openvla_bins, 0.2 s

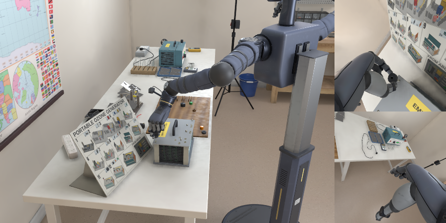R 703 -578 2100, 0 91 42, -60 -33 72, 96, tips 15 -12 123, 21 106 124, 4 106 125, -13 107 122, -28 104 102. L -52 104 1563, 0 91 41, 56 -34 75, 9, tips 14 -31 124, 15 -65 125, 6 -45 62, -10 -43 56, -22 -42 51. Base. Camera 909, 0 -91 -42

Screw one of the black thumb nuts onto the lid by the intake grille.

128 128 128 128 128 128 255 128 128 128 128 128 128 128 128 128 128 128 128 128 128 128 127 134 130 128 128 128 0 128 128 128 128 128 128 128 128 128 128 128 128 128 128 128 128 128 128
